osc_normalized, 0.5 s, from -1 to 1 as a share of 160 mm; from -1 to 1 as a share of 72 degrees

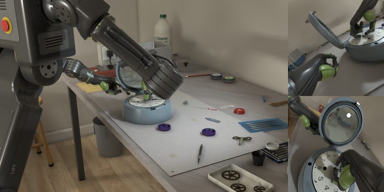R 430 -152 62, -3 7 -100, 88 48 0, 5, tips 18 33 106, 19 61 108, 7 44 74, -10 40 65, -22 40 58. L 449 43 26, 15 -34 -93, -83 47 -31, 0, tips 33 -78 94, 29 -110 122, 5 -40 64, -10 -38 59, -22 -37 54. Base. Camera -638 -989 554, 74 59 -33, 61 -79 -4

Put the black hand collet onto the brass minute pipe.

[-0.002, 0.002, 0.057, 0.000, 0.000, 0.000, 0.90, 0.000, 0.000, 0.000, 0.000, 0.000, 0.000, 0.000, 0.000, 0.000, 0.000, 0.000, 0.000, 0.003, -0.009, 0.013, 0.000, 0.000, 0.000, 0.000, 0.000, 0.000, 1.00, 0.000, 0.000, 0.000, 0.000, 0.000, 0.000, 0.000, 0.000, 0.000, 0.000, 0.000, 0.000, 0.000, 0.000, 0.000, 0.000, 0.000, 0.000]
